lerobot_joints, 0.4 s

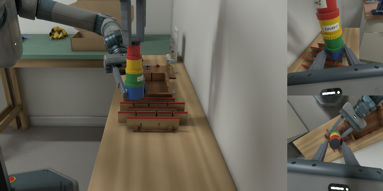R joints 134 56 -117 114 -65 90 104, 506 -331 256, 0 0 -100, 78 62 0, 50. L joints 74 5 -91 100 -130 26 25, 506 -333 92, 8 -91 -41, -100 -9 0, 58. Torso joints 681. Base. Camera 338 -1086 427, 23 88 -41, 97 -25 0
{"right_j1.pos": 133.7, "right_j2.pos": 55.6, "right_j3.pos": -117.4, "right_j4.pos": 113.8, "right_j5.pos": -64.9, "right_j6.pos": 90.2, "right_j7.pos": 103.8, "right_grip.pos": 39, "left_j1.pos": 73.6, "left_j2.pos": 4.6, "left_j3.pos": -91.4, "left_j4.pos": 100.1, "left_j5.pos": -129.6, "left_j6.pos": 26.3, "left_j7.pos": 25.1, "left_grip.pos": 46, "t1.pos": 680.6, "forward.pos": 0.0, "left.pos": 0.0, "turn_left.pos": 0.0}

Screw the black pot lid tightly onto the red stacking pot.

{"right_j1.pos": 128.8, "right_j2.pos": 56.8, "right_j3.pos": -110.3, "right_j4.pos": 113.8, "right_j5.pos": -66.4, "right_j6.pos": 93.7, "right_j7.pos": 43.6, "right_grip.pos": 39, "left_j1.pos": 73.7, "left_j2.pos": 4.6, "left_j3.pos": -91.4, "left_j4.pos": 100.1, "left_j5.pos": -129.5, "left_j6.pos": 26.3, "left_j7.pos": 25.2, "left_grip.pos": 41, "t1.pos": 680.1, "forward.pos": -0.1, "left.pos": -0.1, "turn_left.pos": 0.0}
